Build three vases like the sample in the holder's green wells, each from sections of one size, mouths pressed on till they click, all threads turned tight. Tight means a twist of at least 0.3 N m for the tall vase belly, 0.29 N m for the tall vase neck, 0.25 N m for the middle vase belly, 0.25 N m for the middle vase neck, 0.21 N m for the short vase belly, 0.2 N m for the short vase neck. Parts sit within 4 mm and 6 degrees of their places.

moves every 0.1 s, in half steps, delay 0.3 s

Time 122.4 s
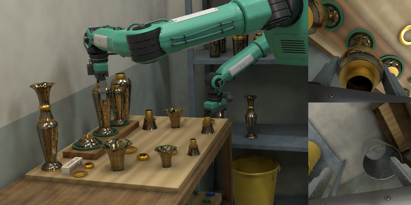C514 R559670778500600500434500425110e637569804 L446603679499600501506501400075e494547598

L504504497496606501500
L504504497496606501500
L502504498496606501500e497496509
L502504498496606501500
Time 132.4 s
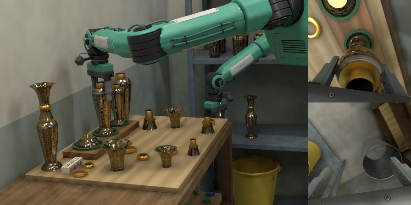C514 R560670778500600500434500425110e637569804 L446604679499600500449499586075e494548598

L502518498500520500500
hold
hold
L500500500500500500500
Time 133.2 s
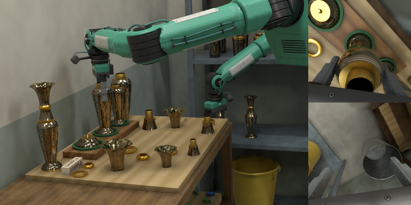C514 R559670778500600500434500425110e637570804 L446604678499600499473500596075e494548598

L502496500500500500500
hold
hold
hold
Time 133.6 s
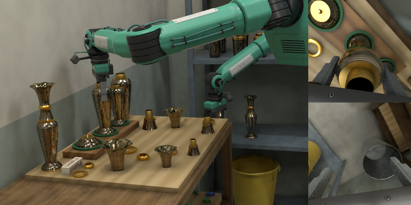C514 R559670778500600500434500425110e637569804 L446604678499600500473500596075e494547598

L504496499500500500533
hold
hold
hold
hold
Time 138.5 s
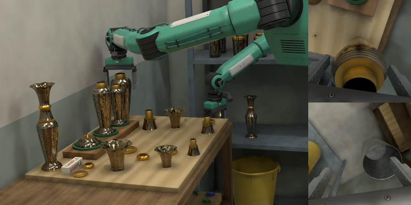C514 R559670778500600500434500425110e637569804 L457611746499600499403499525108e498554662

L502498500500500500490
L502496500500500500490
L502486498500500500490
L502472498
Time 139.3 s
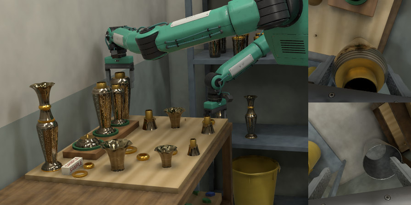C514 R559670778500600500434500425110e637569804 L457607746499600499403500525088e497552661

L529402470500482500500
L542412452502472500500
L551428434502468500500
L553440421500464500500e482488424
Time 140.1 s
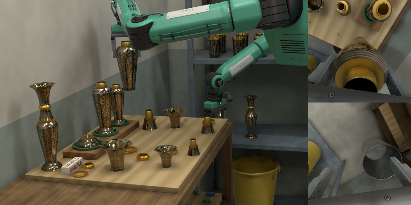C514 R559670778500600500434500425110e637569804 L469573730498600500400498496088e489540639

L523480394500464498500e504496408
L513484392500462500500e509494405
L501488392500464500500
L491490392500464498500
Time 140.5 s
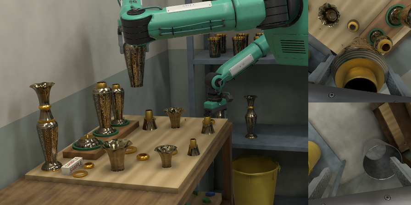C514 R559670778500600500434500425110e637569804 L477568709499600500405499470088e488536617

L479496394500462498500
L467500398500462500500
L456502404500464500500
L447504410498464500500
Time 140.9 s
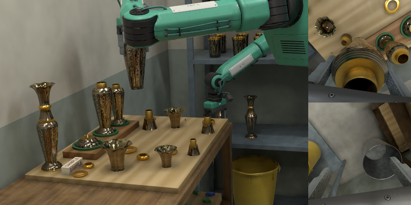C514 R559670778500600500434500425110e637570804 L476566687499600500416499446088e493535596

L440510417498466500500
L433514425500466502500e519492462
L427522432500464502500e517494469
L424526439500464500500
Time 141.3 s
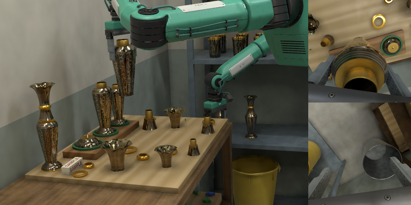C514 R559670778500600500434500425110e637570804 L465567666499600500434499425088e499535581

L423538447500464500500
L423548457500466502500
L435558469500472502500
L454562482500480502500
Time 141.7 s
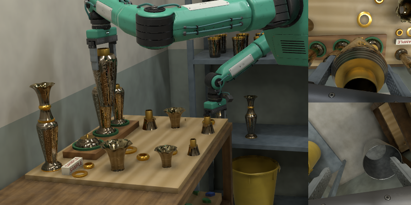C514 R559670778500600500434500425110e637570804 L449573651500600500456500410088e501534576

L476556492500488500500
L491540497500494500500
L500520500
hold
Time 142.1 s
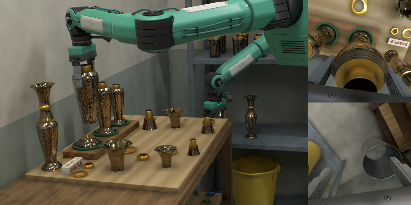C514 R559670778500600500434500425110e637570804 L436587645499600500474500404088e501538578

hold
hold
hold
hold
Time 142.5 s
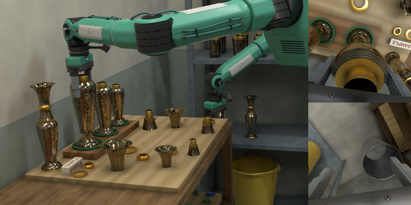C514 R559670778500600500434500425110e637570804 L435591645499600500475500403088e501538578

L505494503
hold
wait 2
L504496499
L504498497
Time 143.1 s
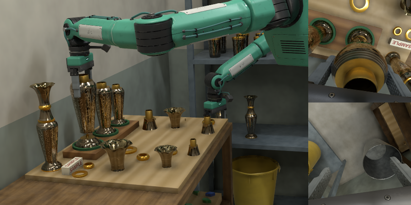C514 R559670778500600500434500425110e637570804 L435591645499600500475500403088e501538578

L504502497
L504504497
L504506499
L504506499
L504506501
L504506501
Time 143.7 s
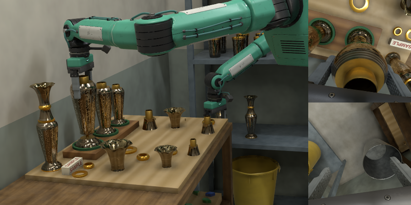C514 R559670778500600500434500425110e637570804 L435593645499600500475500403088e501539578

L504506501
L504506499
L504508499
L504496499
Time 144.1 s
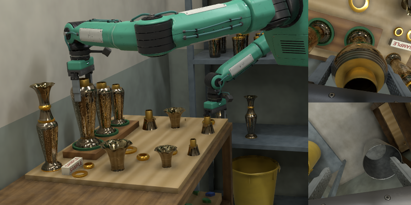C514 R559670778500600500434500425110e637570804 L435595645499600500475500403088e501539578

hold
hold
hold
hold
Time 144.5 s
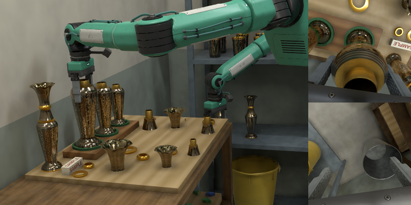C514 R560670778500600500434500425110e637570804 L435596645499600500475499403088e501539578

hold
L504496501500544500500
L504498501500588500500
L504500501498604500500
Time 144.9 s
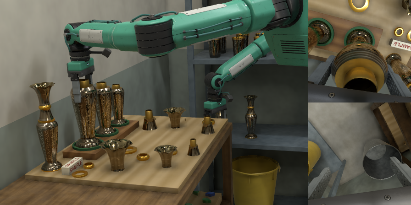C514 R559670778500600500434500425110e637570804 L435596645499600500475500403088e501539578

L504500499498604500500
L504500499500606498500
L504500499500606498500e494498509
L504500499500606498500
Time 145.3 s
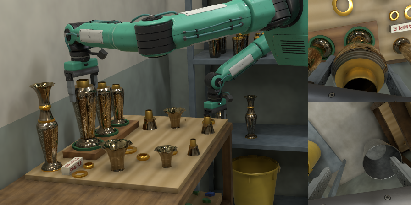C514 R559670778500600500434500425110e637570804 L435596645499600500431499428088e501540578

L506500499500606500500
L506500499498608500500
L504500499498608498500
L504500497498606498500e497498507
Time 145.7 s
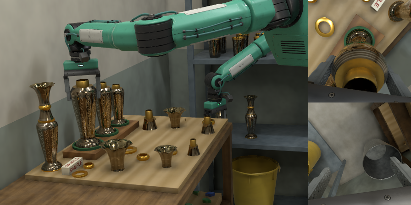C514 R559670778500600500434500425110e637570804 L435596645499600500400499507088e501539578

L504500497498606498500
L506500497498606498500
L506500497498606500500
L504498497498604500500
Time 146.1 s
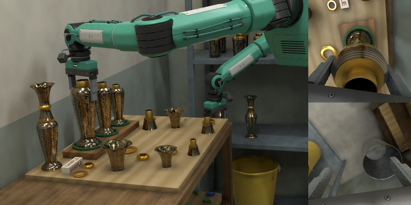C514 R559670778500600500434500425110e637569804 L435596645499600501435499576088e501539578

L504498497496606501500
L504496497496606501500e494496509
L504496497496598501500
L502494498498562500500
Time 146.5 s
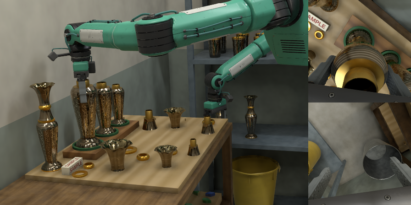C514 R559670778500600500434500425110e637569804 L435596645499600501508499600088e501539578

hold
hold
L504494499498500502500
hold
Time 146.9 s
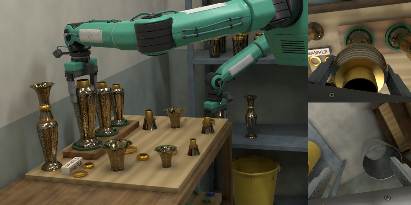C514 R559670778500600500434500425110e637570804 L435596645500600500560500580088e501539578

L504496499498500502511
hold
hold
hold
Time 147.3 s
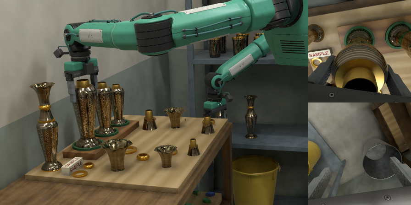C514 R559670778500600500434500425110e637570804 L435596645499600500561500579088e501538578

L502498502500492500500
L502498500500456500500
L502498500500418500500
L504498499500400500500
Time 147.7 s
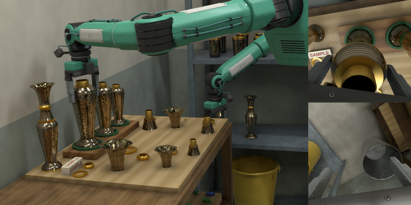C514 R559670778500600500434500425110e637570804 L435596645499600500560501580099e501538578

L504498501502396500500e497498505
L504496501502394502500
L502494500500394502500
L504498499500396500500
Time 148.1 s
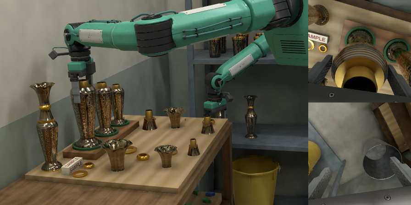C514 R559670778500600500434500425110e637570804 L435596645499600499505501600099e501539578

L502498500500396500500
L502498500500394500500
L504496501500394500500
L504496501502394500500e495498507
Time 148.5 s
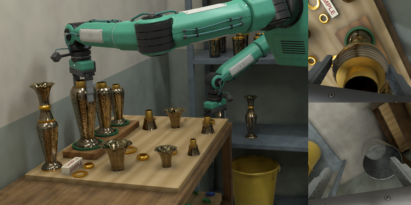C514 R559670778500600500434500425110e637570804 L435596645499600500433500574099e501539578

L504498501502394502500
L502496500500396502500
L504498499500396500500
L502498500502394500500
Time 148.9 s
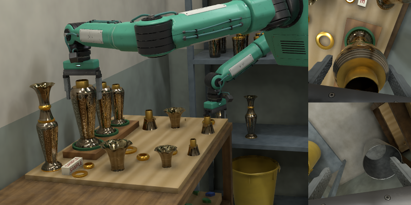C514 R559670778500600500434500425110e637570804 L435596645499600500400499504099e501539578

L502498500502394500500
L504496499500396500500e497500507
L504496499500396500500
L504496501502396500500
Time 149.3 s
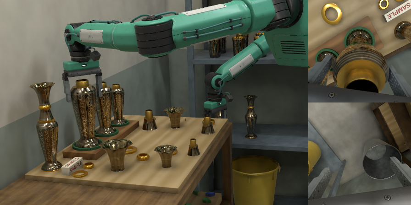C514 R559670778500600500434500425110e637570804 L435596645499600500426499433099e501540578

L504498501502396500500
L502496502500394502500
L502498500500396500500e495498507
L504498499502396500500
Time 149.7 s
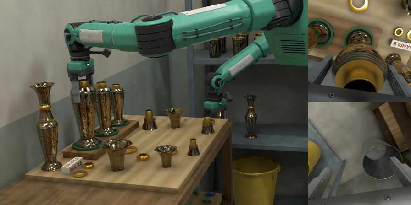C514 R559670778500600500434500425110e637570804 L435596645499600500494500400099e501540578

L504496499502394502500
L504496499500396502500
L502498500500394500500
L502498502502394500500
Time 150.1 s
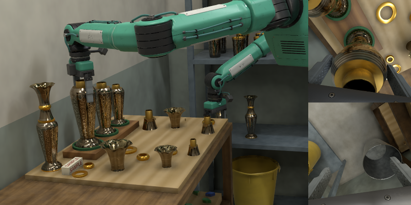C514 R559670778500600500434500425110e637570804 L435596645499600500559500419099e501540578

L502498502502394500500
L504496499500396500500e499500504
L504496499500402502500
L504496501500438502500
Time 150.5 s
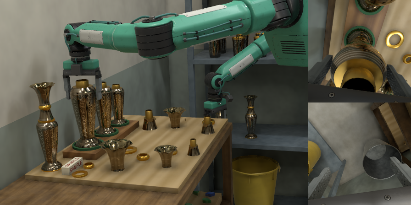C514 R559670778500600500434500425110e637570804 L435596645499600500600501494099e501541578

L504498501500478500500
hold
hold
L502496500500500500460
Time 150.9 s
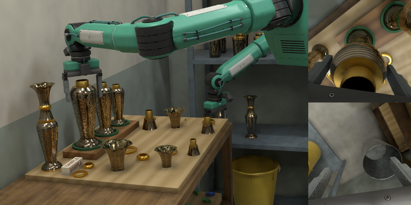C514 R559670778500600500434500425110e637570804 L435596645499600500588501548099e501541578

L502496500500500500460
L504498499500502500460
L504498499500502502490
L504498499500524502490
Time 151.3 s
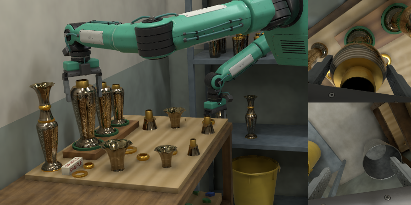C514 R559670778500600500434500425110e637570804 L435596645499600500587501549089e501541578

L502500500498564500490
L502502500498594500500
L502502500498604500500e495496507
L504504499498604502500
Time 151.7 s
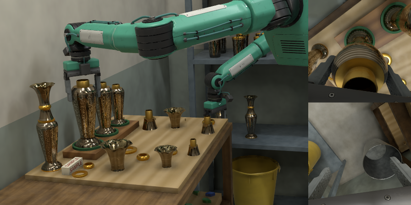C514 R559670778500600500434500425110e637570804 L435596645499600500593501536088e501541578

L504504499500606500500
L504504499500606500500
L504504499498606500500
L504504499498606500500
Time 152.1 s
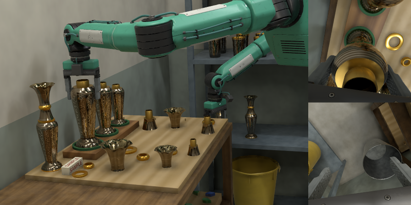C514 R559670778500600500434500425110e637570804 L435596645499600500593501462088e501540578

L504504499498606500500
L506504499498606500500e497496505
L506504499498606500500
L506504497498606498500
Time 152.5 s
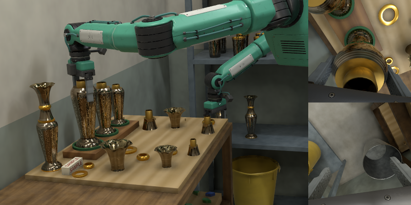C514 R559670778500600500434500425110e637570804 L435596645499600500548500412088e501541578

L504504497498604498500
L504504497498606500500
L506504497498606500500
L506504497498606500500e497496505
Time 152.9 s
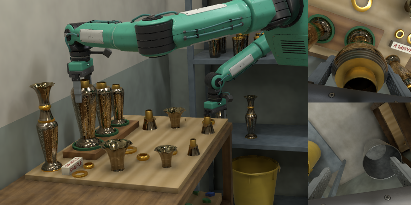C514 R559670778500600500434500425110e637570804 L435596645499600500463500407088e501540578

L504504497498606500500
L504504497498606500500
L504504497496604501500
L504504497496606501500
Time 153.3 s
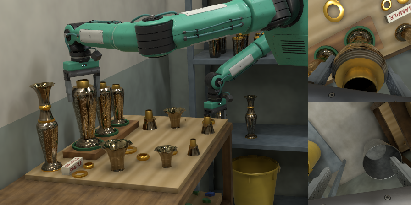C514 R559670778500600500434500425110e637570804 L435596645499600501408499461088e501539578

L504504497498606500500
L504504497498606500500
L506504497498606500500e498496502
L506504497498604500500
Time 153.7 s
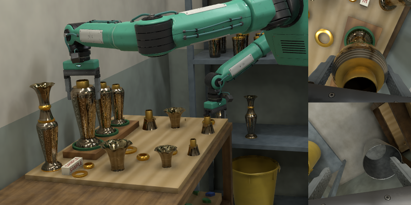C514 R559670778500600500434500425110e637570804 L435596645499600500407499536088e501540578

L504504497498606500500
L504502497498606498500
L504500497498606500500
L504500497498604500500
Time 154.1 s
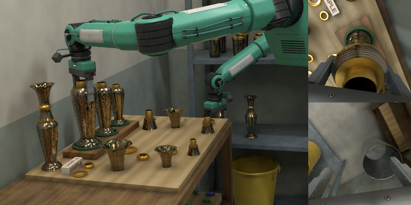C514 R559670778500600500434500425110e637570804 L435596645499600500460499591088e501539578

L504498497498604500500
L504498497498582500500e497492505
L504498497498540500500
hold
